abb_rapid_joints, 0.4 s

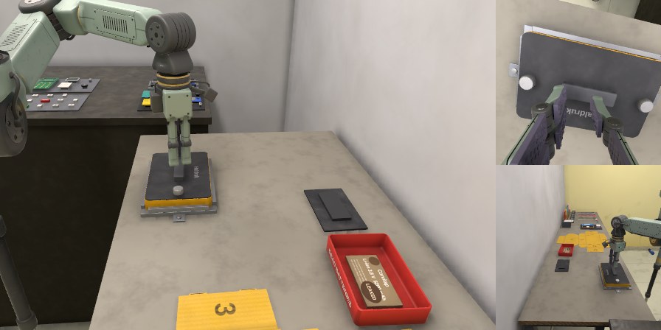R joints -90 108 74 133 66 89 -56, 536 107 94, 0 0 -100, -20 98 0, 28. Torso joints 614. Base. Camera 566 -630 459, 14 87 -47, 99 -14 3
MoveAbsJ [-90.2,108.5,74.3,133.0,66.1,88.5,-56.4], vmax, fine, tool0;
g_MoveTo 28.3;
Set_torso [614.2];
Set_base [0.0,0.0,0.0];

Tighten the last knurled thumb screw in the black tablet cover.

MoveAbsJ [-85.0,108.8,73.9,135.2,65.9,87.5,-112.0], vmax, fine, tool0;
Set_base [0.0,-0.1,0.0];
